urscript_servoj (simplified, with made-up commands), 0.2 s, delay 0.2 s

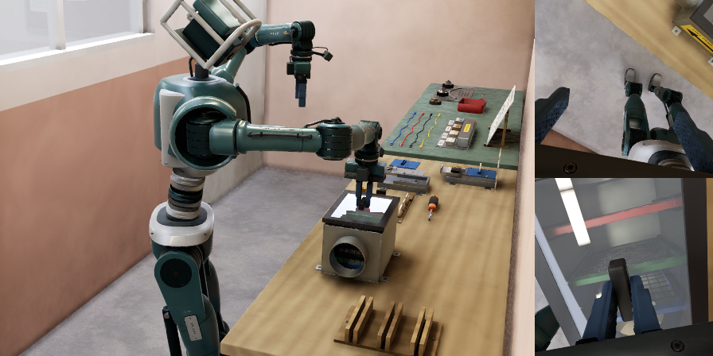R joints 92 14 -100 81 -87 81 -1, 489 -19 186, 0 0 -100, 93 -38 0, 15. L joints 151 60 -118 120 -54 99 -125, 322 258 426, 1 0 -100, 0 -100 0, 110. Torso joints 497. Base. Camera 125 -1867 870, 5 95 -31, 100 -4 3
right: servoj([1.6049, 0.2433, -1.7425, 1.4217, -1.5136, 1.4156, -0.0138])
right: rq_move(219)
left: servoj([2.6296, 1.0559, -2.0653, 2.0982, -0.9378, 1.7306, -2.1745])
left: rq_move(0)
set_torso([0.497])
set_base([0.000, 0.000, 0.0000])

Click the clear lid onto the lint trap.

right: servoj([1.5889, 0.2425, -1.7512, 1.4195, -1.5266, 1.4009, -0.0130])
right: rq_move(255)
left: servoj([2.6300, 1.0562, -2.0652, 2.0991, -0.9376, 1.7306, -2.1739])
